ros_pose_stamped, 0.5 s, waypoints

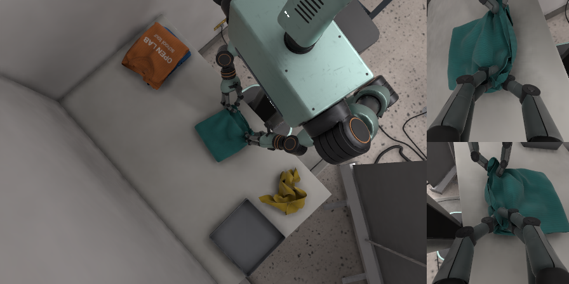R 142 -55 50, 23 71 -67, 96 -7 25, 0, tips 0 -4 144, 12 7 147, -12 12 145. L 155 79 39, 40 -56 -73, -86 6 -51, 0, tips 0 6 146, 12 -6 147, -12 -7 146. Base. Camera 377 129 1322, -6 -9 -99, -84 55 0
right_pose: {position: {x: 0.1422, y: -0.0546, z: 0.0502}, orientation: {x: -0.633, y: -0.660, z: -0.365, w: 0.179}}
right_gripper: {position: 0.0000}
right_thumb: {thumb_x: 0.0000, thumb_y: -0.0037, thumb_z: 0.1444}
right_index: {index_x: 0.0115, index_y: 0.0073, index_z: 0.1475}
right_middle: {middle_x: -0.0115, middle_y: 0.0119, middle_z: 0.1448}
left_pose: {position: {x: 0.1547, y: 0.0793, z: 0.0387}, orientation: {x: 0.578, y: -0.727, z: 0.370, w: 0.022}}
left_gripper: {position: 0.0000}
left_thumb: {thumb_x: 0.0000, thumb_y: 0.0058, thumb_z: 0.1459}
left_index: {index_x: 0.0115, index_y: -0.0057, index_z: 0.1473}
left_middle: {middle_x: -0.0115, middle_y: -0.0068, middle_z: 0.1464}
base: {forward: 0.0000, left: 0.0000, turn_left: 0.000}

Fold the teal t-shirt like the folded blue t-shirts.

right_pose: {position: {x: 0.1485, y: -0.0559, z: 0.0756}, orientation: {x: -0.637, y: -0.655, z: -0.356, w: 0.197}}
right_thumb: {thumb_x: 0.0000, thumb_y: 0.0224, thumb_z: 0.1270}
right_index: {index_x: 0.0115, index_y: -0.0173, index_z: 0.1339}
right_middle: {middle_x: -0.0115, middle_y: -0.0046, middle_z: 0.1372}
left_pose: {position: {x: 0.1573, y: 0.0848, z: 0.0750}, orientation: {x: 0.603, y: -0.724, z: 0.322, w: 0.098}}
left_thumb: {thumb_x: 0.0000, thumb_y: -0.0242, thumb_z: 0.1259}
left_index: {index_x: 0.0115, index_y: 0.0189, index_z: 0.1332}
left_middle: {middle_x: -0.0115, middle_y: 0.0153, middle_z: 0.1346}
base: {forward: 0.0006, left: 0.0003, turn_left: -0.001}
